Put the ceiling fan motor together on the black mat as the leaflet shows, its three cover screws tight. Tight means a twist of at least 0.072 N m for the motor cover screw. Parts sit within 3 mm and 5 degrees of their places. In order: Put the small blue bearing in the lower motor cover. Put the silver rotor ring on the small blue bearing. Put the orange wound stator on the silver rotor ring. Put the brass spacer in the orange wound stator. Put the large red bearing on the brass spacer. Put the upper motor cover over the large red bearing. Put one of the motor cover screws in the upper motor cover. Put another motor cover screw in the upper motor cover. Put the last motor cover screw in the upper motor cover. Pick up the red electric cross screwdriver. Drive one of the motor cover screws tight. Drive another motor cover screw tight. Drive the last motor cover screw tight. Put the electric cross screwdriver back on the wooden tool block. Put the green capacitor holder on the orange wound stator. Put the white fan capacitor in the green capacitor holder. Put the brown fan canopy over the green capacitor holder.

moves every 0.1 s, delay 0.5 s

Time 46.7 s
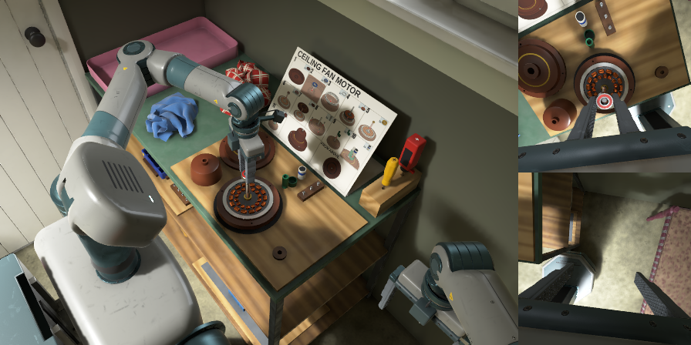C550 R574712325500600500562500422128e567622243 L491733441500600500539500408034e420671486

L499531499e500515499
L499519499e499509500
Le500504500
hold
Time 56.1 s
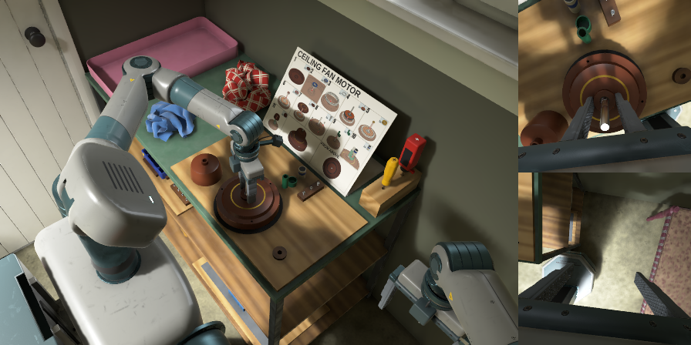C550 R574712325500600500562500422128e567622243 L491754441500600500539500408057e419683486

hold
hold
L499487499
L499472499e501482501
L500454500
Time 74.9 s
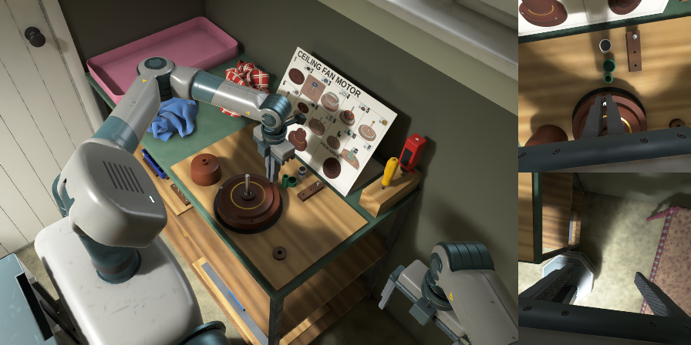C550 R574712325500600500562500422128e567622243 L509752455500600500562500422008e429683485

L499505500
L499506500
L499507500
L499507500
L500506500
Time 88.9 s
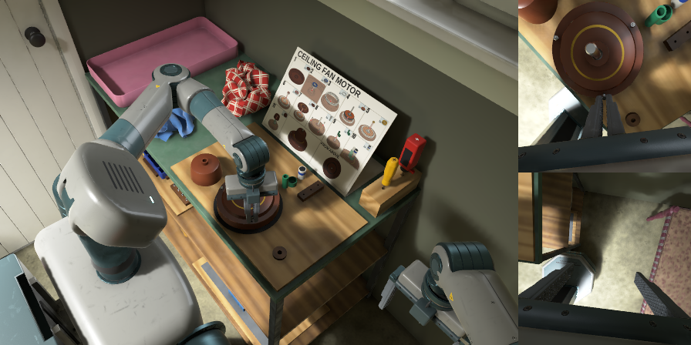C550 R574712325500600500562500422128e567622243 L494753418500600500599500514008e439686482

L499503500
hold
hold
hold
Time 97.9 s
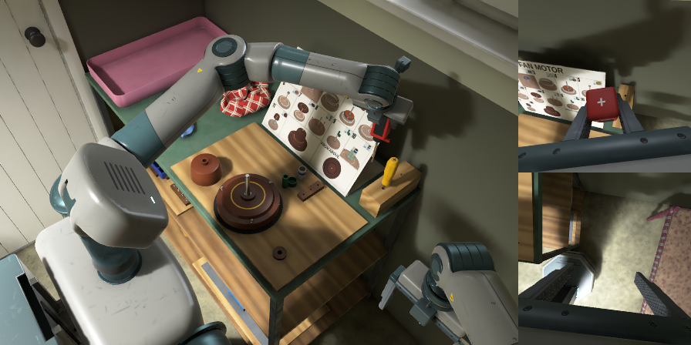C550 R574712325500600500562500422128e567622243 L579695456531581549585499448042e480648456

L428521504499481501500e469480510
L429522505499481501500e471481508
L430524506499481501500e473490510
L433525507499480501500e475490508
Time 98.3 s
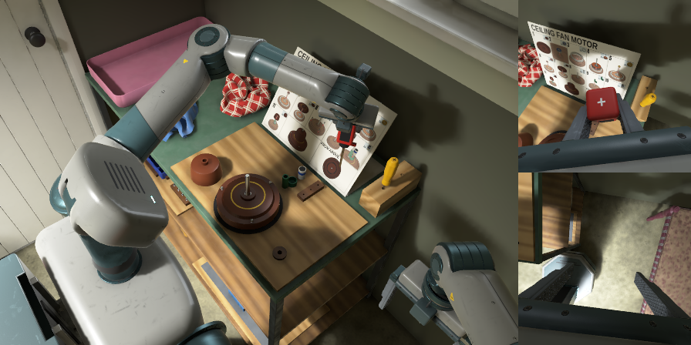C550 R574712325500600500562500422128e567622243 L556698455520581555594499467042e470645463

L437526507499480501500e478492507
L450522506499483501500e484496505
L464517503499488501500e490502505
L479510501500493501500e496503503
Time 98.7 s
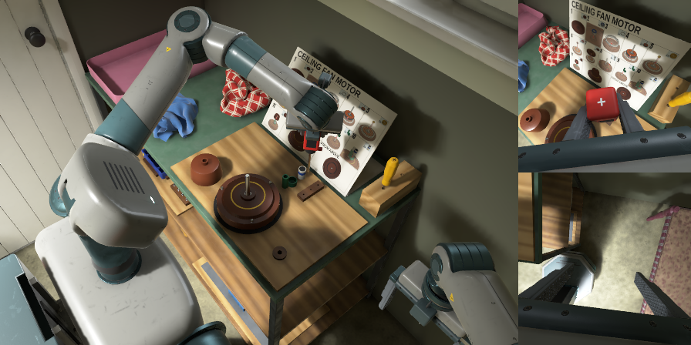C550 R574712325500600500562500422128e567622243 L532705456508581558599499487042e459637467

L489505501500496500500
hold
hold
L498499499500500500500
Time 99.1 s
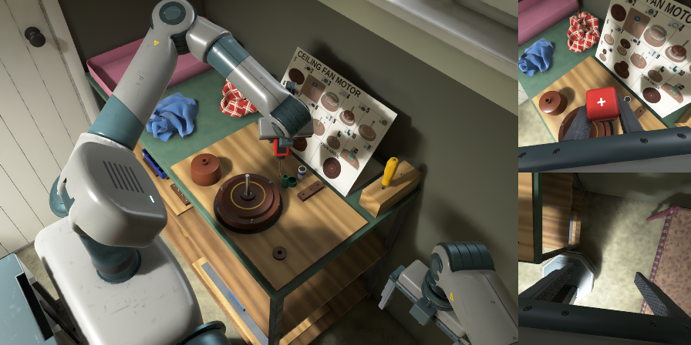C550 R574712325500600500562500422128e567622243 L512714459496582557600499509042e450634470

hold
hold
hold
L499499500
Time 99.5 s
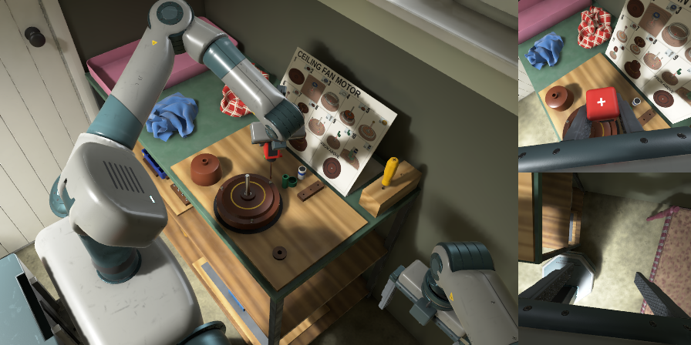C550 R574712325500600500562500422128e567622243 L507717460491582557599500515042e449634471

L499505501
L499510502
L499513502
L499511501
L499508500
L499507499
L499509500
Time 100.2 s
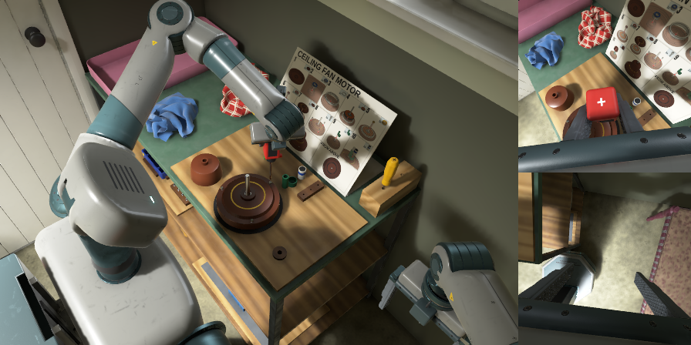C550 R574712325500600500562500422128e567622243 L507717460491582557599500515042e449635471

hold
L499508501
hold
hold
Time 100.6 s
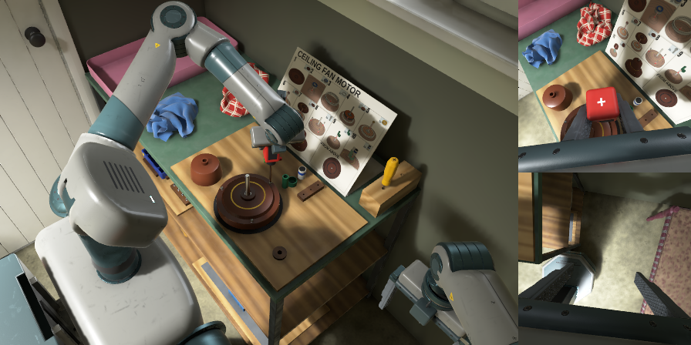C550 R574712325500600500562500422128e567622243 L507721460491582556599500515042e450637471

L498507501
hold
hold
hold
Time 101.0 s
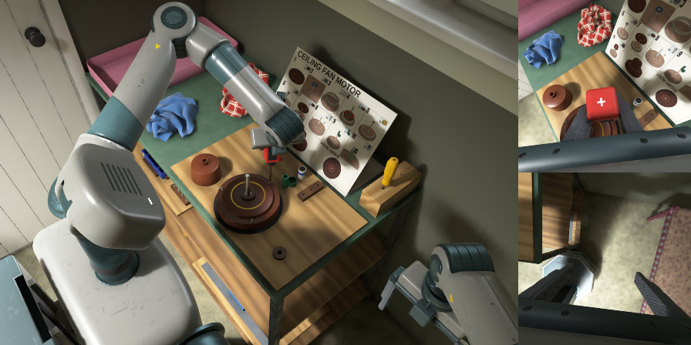C550 R573712325500600500562500422128e567622243 L507721460491581557599500515042e451637471

hold
L498507501
hold
hold
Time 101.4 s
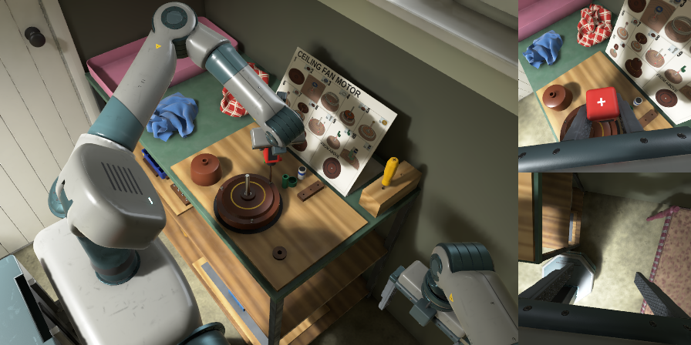C550 R574712325500600500562500422128e567622243 L507721460491581557599500515042e451637471

hold
L498507501
hold
hold
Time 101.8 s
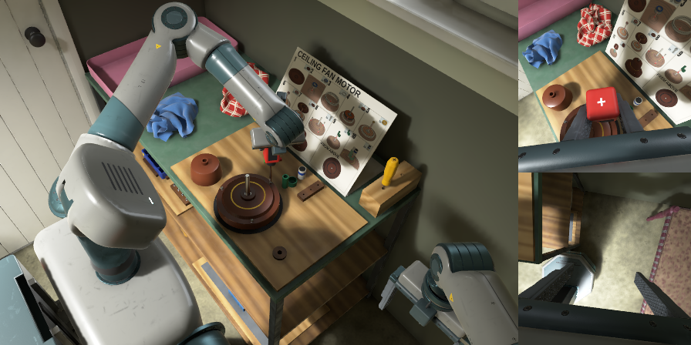C550 R574712325500600500562500422128e567622243 L507721460491582557599500515042e451638471

L498507501
hold
L498507501
hold
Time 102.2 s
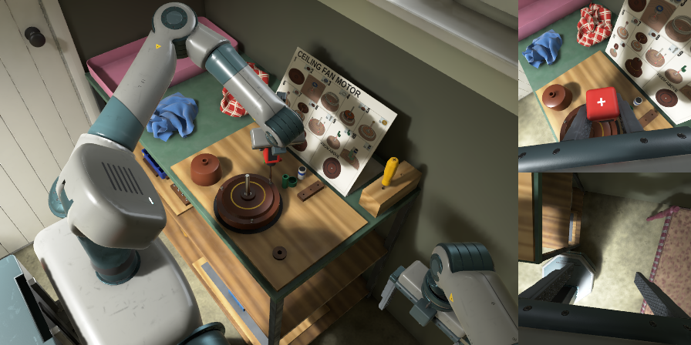C550 R574712325500600500562500422128e567622243 L507721460491582557599500515042e450638471

hold
L498507501
hold
L498507501
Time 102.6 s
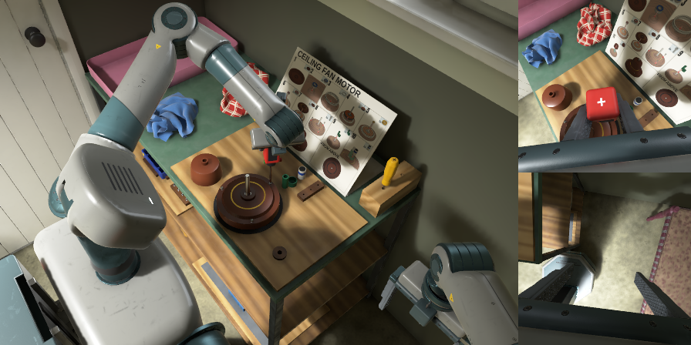C550 R574712325500600500562500422128e567622243 L507722460491582557599500515042e450638471

hold
L499507500
hold
hold
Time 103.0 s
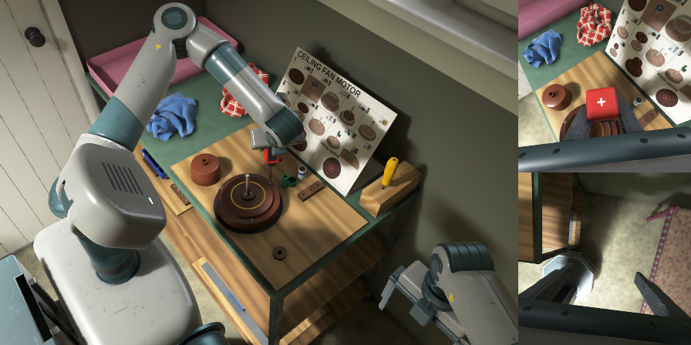C550 R574712325500600500562500422128e567622243 L507722460491582557599500515042e450638471

hold
hold
hold
hold
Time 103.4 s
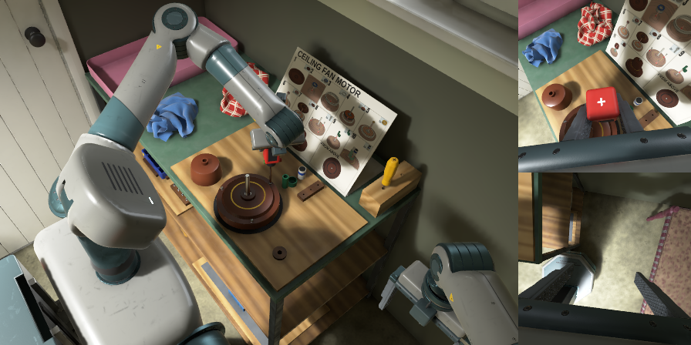C550 R574712325500600500562500422128e567622243 L507722460491582557599500516042e451638471

hold
L499506501
hold
hold
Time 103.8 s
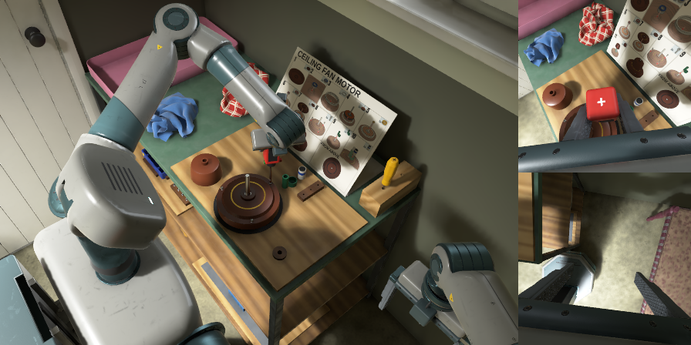C550 R574712325500600500562500422128e567622243 L507722460490581557598500517042e451638471

L498503501499500500500
L498500500499499500500
L498495500499498500500
L496490499499497500500
L489483498500495499500
L479476495500492499500
L463478493500487500500e483479498
L449483491500483500500e478474496
